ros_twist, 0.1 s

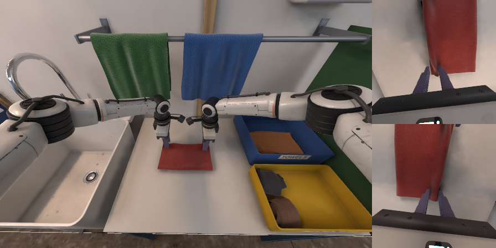R 533 -99 814, 3 -1 -100, 100 -2 3, 28. L 549 100 814, 2 0 -100, -100 2 -2, 29. Base. Head 0 45. Camera 151 0 1358, 71 0 -71, 0 -100 0

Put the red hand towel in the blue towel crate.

right_twist: {linear: {x: 0.010, y: -0.004, z: 0.003}, angular: {x: -0.01, y: -0.05, z: 0.00}}
right_gripper: {position: 0.028}
left_twist: {linear: {x: 0.010, y: 0.005, z: -0.001}, angular: {x: 0.00, y: 0.00, z: 0.00}}
left_gripper: {position: 0.029}
cmd_vel: {linear: {x: 0.000, y: 0.000}, angular: {z: 0.00}}
head: {pan: 0.00, tilt: 0.00}
